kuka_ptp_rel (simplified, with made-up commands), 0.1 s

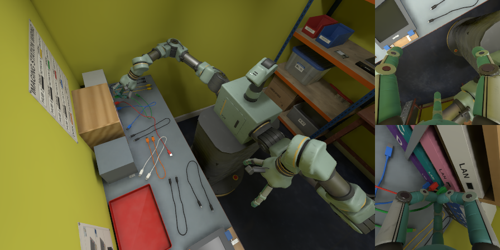R joints 116 74 -108 105 -126 73 -101, 568 -458 940, 64 -5 -77, 32 -89 33, 1, tips 0 -8 133, 4 4 131, -8 6 134. L joints 155 63 -103 114 -114 160 -101, 270 334 1126, 0 0 -100, 0 -100 0, 142, tips 0 82 147, 71 -41 147, -71 -41 147. Torso joints 222. Base. Camera 629 328 1714, -34 -45 -82, -86 49 9

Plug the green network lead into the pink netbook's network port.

R: PTP_REL {A1 -0.06, A2 -0.12, A3 0.01, A4 -0.11, A5 0.01, A6 -0.05, A7 0.05}
R: GRIP(0.4)
